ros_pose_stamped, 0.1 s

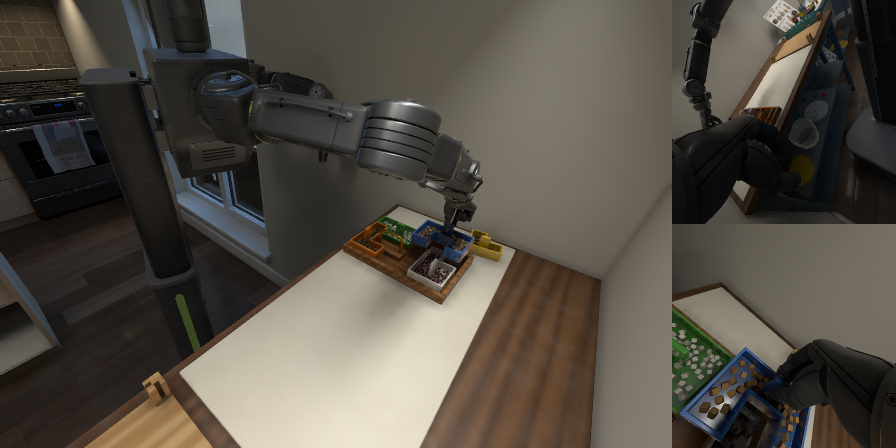R 543 -377 109, -6 -1 -100, 95 31 -6, 3, tips 12 32 104, 20 47 105, 6 47 105, -8 34 49, -17 31 48. L 414 80 169, 0 1 -100, 32 95 0, 24, tips 13 -21 104, 20 -57 105, 5 -57 105, -8 -34 55, -17 -32 50. Base. Camera -69 -778 534, 45 71 -54, 85 -52 4
right_pose: {position: {x: 0.5431, y: -0.3774, z: 0.1091}, orientation: {x: -0.587, y: -0.809, z: 0.020, w: 0.020}}
right_gripper: {position: 0.0029}
right_thumb: {thumb_x: 0.0124, thumb_y: 0.0319, thumb_z: 0.1045}
right_index: {index_x: 0.0198, index_y: 0.0474, index_z: 0.1050}
right_middle: {middle_x: 0.0059, middle_y: 0.0474, middle_z: 0.1047}
right_ring: {ring_x: -0.0081, ring_y: 0.0344, ring_z: 0.0491}
right_little: {little_x: -0.0165, little_y: 0.0311, little_z: 0.0480}
left_pose: {position: {x: 0.4139, y: 0.0804, z: 0.1689}, orientation: {x: -0.163, y: -0.987, z: -0.003, w: 0.002}}
left_gripper: {position: 0.0236}
left_thumb: {thumb_x: 0.0127, thumb_y: -0.0211, thumb_z: 0.1044}
left_index: {index_x: 0.0197, index_y: -0.0571, index_z: 0.1054}
left_middle: {middle_x: 0.0054, middle_y: -0.0575, middle_z: 0.1054}
left_ring: {ring_x: -0.0080, ring_y: -0.0336, ring_z: 0.0550}
left_little: {little_x: -0.0175, little_y: -0.0323, little_z: 0.0504}
base: {forward: 0.0000, left: 0.0000, turn_left: 0.000}

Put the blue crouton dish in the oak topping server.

right_pose: {position: {x: 0.5430, y: -0.3772, z: 0.1072}, orientation: {x: -0.587, y: -0.809, z: 0.022, w: 0.019}}
right_gripper: {position: 0.0000}
right_thumb: {thumb_x: 0.0144, thumb_y: 0.0512, thumb_z: 0.0963}
right_index: {index_x: 0.0181, index_y: 0.0388, index_z: 0.1018}
right_middle: {middle_x: 0.0044, middle_y: 0.0391, middle_z: 0.1010}
right_ring: {ring_x: -0.0082, ring_y: 0.0345, ring_z: 0.0487}
right_little: {little_x: -0.0159, little_y: 0.0311, little_z: 0.0482}
left_pose: {position: {x: 0.4136, y: 0.0807, z: 0.1690}, orientation: {x: -0.163, y: -0.987, z: -0.002, w: 0.002}}
left_thumb: {thumb_x: 0.0126, thumb_y: -0.0207, thumb_z: 0.1044}
left_ring: {ring_x: -0.0081, ring_y: -0.0340, ring_z: 0.0548}
left_little: {little_x: -0.0171, little_y: -0.0324, little_z: 0.0501}
base: {forward: -0.0001, left: 0.0000, turn_left: 0.000}
